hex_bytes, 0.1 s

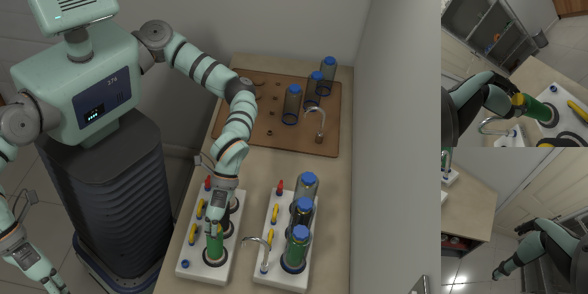R -326 779 356, 0 100 0, 74 0 -67, 81, tips 13 -10 103, 18 89 104, 3 90 105. L -20 906 555, -4 100 -4, 21 4 98, 25, tips 13 -19 104, 18 -56 105, 3 -57 105. Base. Camera 1906, 0 74 67, 100 0 0

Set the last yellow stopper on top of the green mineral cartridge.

800800800800800800000800800800800800800800800800800800800800800800B3B7FF84180D7FE7D880D8027D980D800800800
